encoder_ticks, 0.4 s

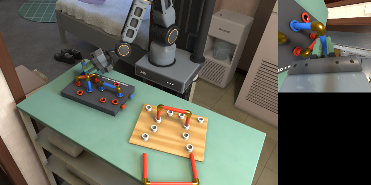R joints 12 11 139 40 -39 69, 483 -165 979, 71 -56 -43, 33 -27 90, 14. Torso joints 468. Base. Camera 1107 490 1623, -64 -39 -66, -54 84 3
2179,2173,3627,2505,1602,2833,14,468,0,0,2048

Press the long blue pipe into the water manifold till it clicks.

2180,2189,3628,2490,1590,2851,0,468,0,0,2048
